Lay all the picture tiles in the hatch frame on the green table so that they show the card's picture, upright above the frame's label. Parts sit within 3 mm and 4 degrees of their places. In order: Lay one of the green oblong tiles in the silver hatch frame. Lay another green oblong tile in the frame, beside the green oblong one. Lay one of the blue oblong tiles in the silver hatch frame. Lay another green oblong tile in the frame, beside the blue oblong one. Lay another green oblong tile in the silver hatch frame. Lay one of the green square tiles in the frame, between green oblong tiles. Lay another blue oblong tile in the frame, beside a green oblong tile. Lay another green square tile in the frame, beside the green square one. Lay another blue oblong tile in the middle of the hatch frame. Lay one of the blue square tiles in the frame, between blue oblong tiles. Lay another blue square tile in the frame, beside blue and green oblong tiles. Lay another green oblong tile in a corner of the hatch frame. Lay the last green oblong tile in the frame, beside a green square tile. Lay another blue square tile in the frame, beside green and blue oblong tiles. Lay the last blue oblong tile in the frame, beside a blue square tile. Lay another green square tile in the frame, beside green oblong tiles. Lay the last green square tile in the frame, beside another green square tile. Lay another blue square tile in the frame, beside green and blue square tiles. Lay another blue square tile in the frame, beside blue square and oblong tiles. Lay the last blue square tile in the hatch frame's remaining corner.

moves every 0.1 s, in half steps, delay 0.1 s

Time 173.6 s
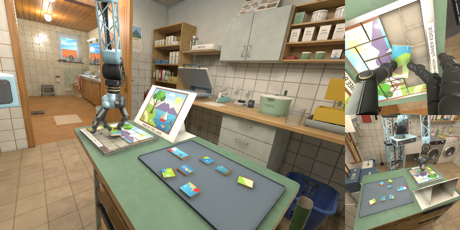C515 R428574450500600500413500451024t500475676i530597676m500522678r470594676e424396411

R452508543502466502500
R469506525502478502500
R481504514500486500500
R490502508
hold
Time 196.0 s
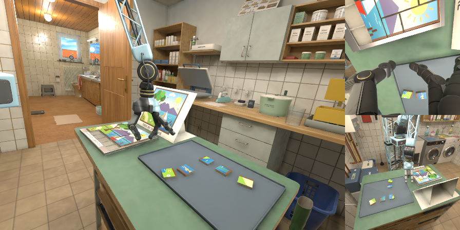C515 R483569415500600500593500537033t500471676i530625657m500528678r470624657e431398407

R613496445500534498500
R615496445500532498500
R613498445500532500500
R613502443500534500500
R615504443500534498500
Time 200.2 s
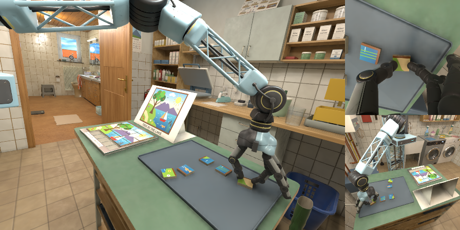C515 R575582371500600500585500448024t500475676i530609669m500522678r470608669e477452388

R498492500i500492505r500492505
R500480500i500492505r500492505
R496472501i500491504r500493504
R483474508500492500500
R465480518500482500500
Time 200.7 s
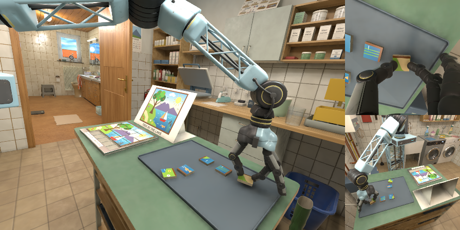C515 R573577372500600500586500449024t500475676i530596675m500522678r470598675e476447389

R443482530500472500500
R425484540500464500500e460436533
R413484543500458502500e456432532
R408488546498456502500i500499501r500499500
R408490546498456502500
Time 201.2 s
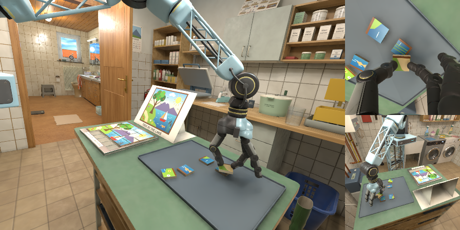C515 R553573382501600500598499481024t500475676i530595676m500522678r470597676e465430396

R408492546500456502500
R408492546500454502500r500498501
R408492546498456502500
R408494546498456502500
R408496546500456502500
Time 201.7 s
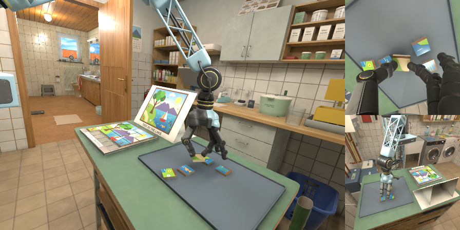C515 R528572394501600500597499523024t500475676i530594676m500522678r470595677e453414398

R407496544500456502500e459458509
R408496546500456502500e458462513
R408498548500456502500e461466508
R410498546500456502500
R409498544498456502500
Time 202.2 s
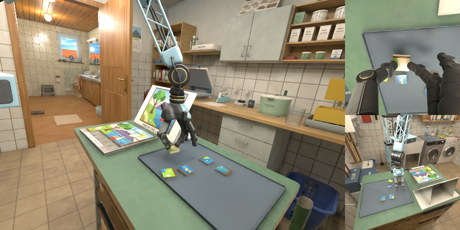C515 R503571406500600500579499561024t500475676i530594676m500522678r470595677e442403400

R408498546500456500500
R408498546500456500500
R407500544500456502500
R408500546500456502500
R408500546500456502500
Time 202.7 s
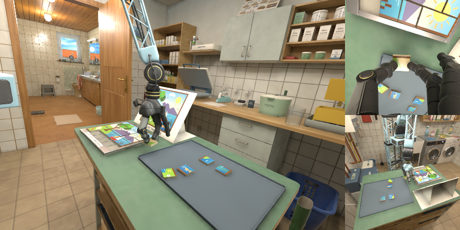C515 R478571419501600500547500588024t500475676i530594676m500522678r470595677e433396402

R408500546500456500500
R410502546500456500500
R410502546500456502500
R410502546500456502500
R408502546500456500500
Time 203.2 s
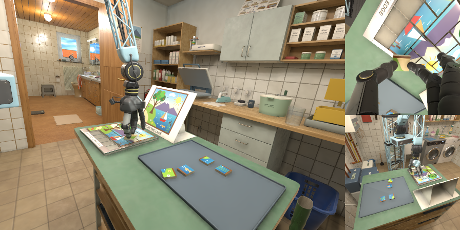C515 R453571431500600500507500600024t500475676i530594676m500522678r470595677e422393408

R408504546500456500500
R408504546500456502500
R409504544500456502500
R409506544500456500500
R408506546500456500500
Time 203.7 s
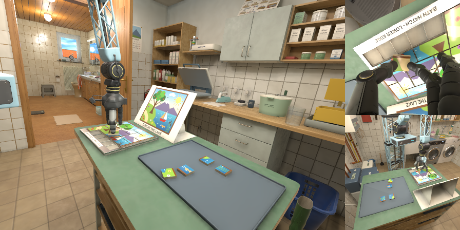C515 R428573443500600500466500594024t500475676i530594676m500522678r470595677e409392417

R408508546500456502500e441506539
R413510543500458502500e441508539
R424510539500464500500e453508530
R441508531500470500500
R461506518500480500500
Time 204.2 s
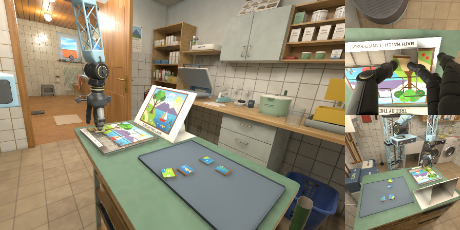C515 R407575454500600500435500576024t500475676i530594676m500522678r470595677e395394426

R478504511500488500500
R489502504
hold
hold
hold
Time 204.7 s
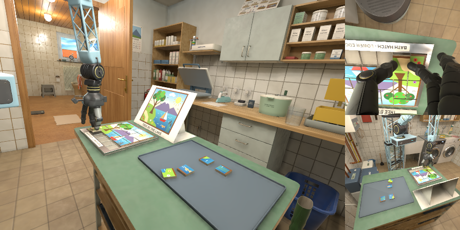C515 R403576456500600500431500572024t500475676i530594676m500522678r470595677e393395427

R500508500
R500514500
R500516500
R500512500
R500508498
